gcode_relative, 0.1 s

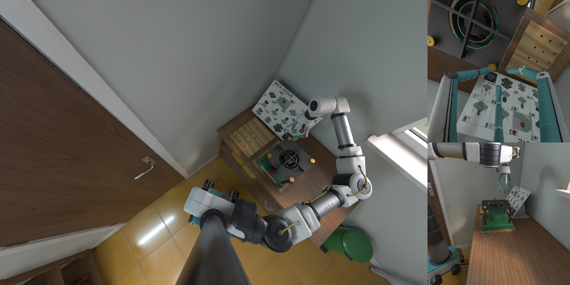R 602 -271 261, 0 0 -100, 58 82 1, 48, tips 0 -31 199, 26 15 199, -26 15 199. Base. Camera 34 11 1137, 34 15 -93, 39 -92 -1

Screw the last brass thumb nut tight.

G91 G1 X7.8 Y20.1 Z5.3 A0.0 B0.0 C0.0 S58.6
